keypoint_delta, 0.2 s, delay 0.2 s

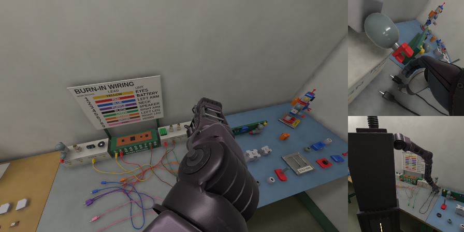R 188 761 477, -3 100 9, 96 0 29, 25, tips 12 20 105, 20 58 105, 5 58 105, -8 34 55, -18 33 50. Base. Head -60 46. Camera 794, 0 72 69, 100 0 0

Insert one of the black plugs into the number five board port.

R500522503500499500500499501t500500500i500500500m500500500r500500501l501500499 B500500500 E501500
